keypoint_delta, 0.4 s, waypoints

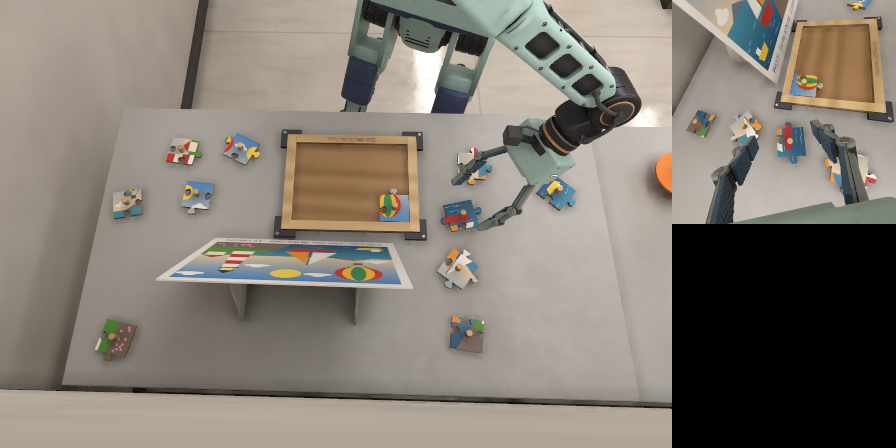R 251 810 349, -50 84 -22, -38 1 93, 90. Base. Camera 895, -1 94 35, 100 1 0

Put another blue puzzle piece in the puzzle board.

R498536503481500545517498456
